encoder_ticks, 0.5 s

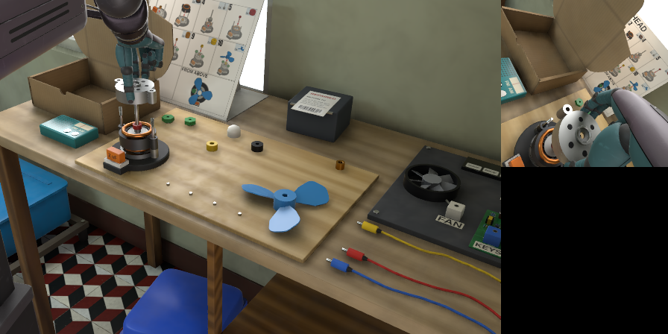R joints -5 66 -12 118 -21 -44 15, 473 -5 165, 2 0 -100, 99 15 2, 67, tips 15 4 125, 24 86 125, 6 85 125, -10 43 56, -22 42 50. Torso joints 934. Base. Camera -455 -411 583, 84 16 -51, 20 -98 3
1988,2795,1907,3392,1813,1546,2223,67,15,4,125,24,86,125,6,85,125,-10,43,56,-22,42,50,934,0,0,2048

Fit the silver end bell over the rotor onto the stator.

1978,2875,1910,3341,1842,1520,2218,52,15,26,124,23,75,125,6,74,123,-10,44,56,-21,41,51,934,0,0,2048
